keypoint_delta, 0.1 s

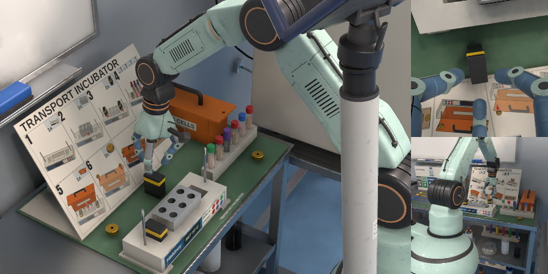R -125 1002 1233, -9 99 -5, -93 -10 -35, 42, tips 0 -29 147, 25 14 146, -25 15 147. Base. Camera 1884, 0 60 80, 100 0 0

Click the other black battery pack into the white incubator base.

R499523500t500501500i500500500m501500500 B500500500
